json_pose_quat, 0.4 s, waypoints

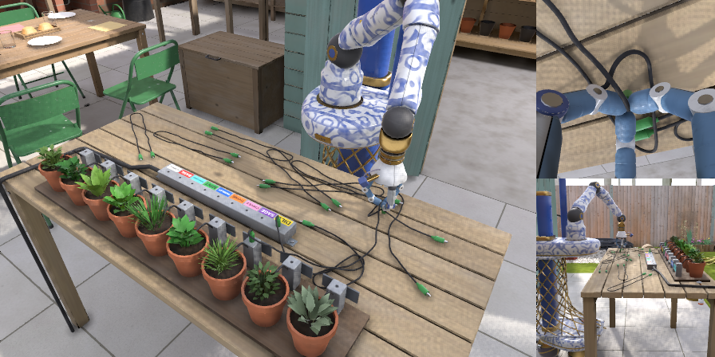R 374 316 41, 0 1 -100, -77 -64 -1, 4, tips 0 -7 134, 9 6 134, -11 6 134. Base. Camera 1223 580 736, -64 -50 -58, -60 80 -1
{"arm": {"position": [0.374, 0.316, 0.041], "rotation": [0.005, -0.906, 0.423, 0.003], "gripper": 0.004, "thumb": [0.000, -0.007, 0.134], "index": [0.009, 0.006, 0.134], "middle": [-0.011, 0.006, 0.134]}, "base": [0.000, 0.000, 0.000]}

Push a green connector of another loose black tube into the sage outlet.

{"arm": {"position": [0.374, 0.317, 0.041], "gripper": 0.000, "thumb": [0.000, -0.003, 0.130], "index": [0.002, 0.001, 0.129], "middle": [-0.005, 0.003, 0.130]}}
